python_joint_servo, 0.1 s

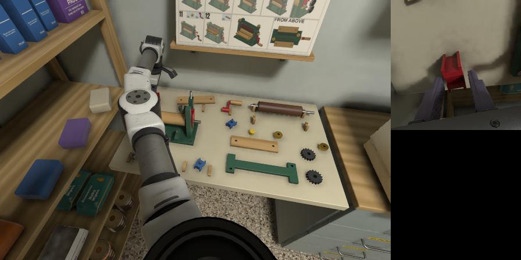R joints -39 89 95 30 97 87 90, 886 326 49, -3 17 -98, -99 -14 0, 35. Torso joints 678. Base. Head 10 50. Camera 246 14 605, 64 12 -76, 18 -98 0
arm.servo_j([-0.679, 1.550, 1.650, 0.530, 1.689, 1.514, 1.575])
arm.gripper.move(0.035)
torso.move(0.678)
base.move(0.000, 0.000, 0.000)
head.move(0.183, 0.868)

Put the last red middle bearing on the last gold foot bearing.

arm.servo_j([-0.669, 1.535, 1.654, 0.509, 1.692, 1.497, 1.583])
head.move(0.181, 0.868)
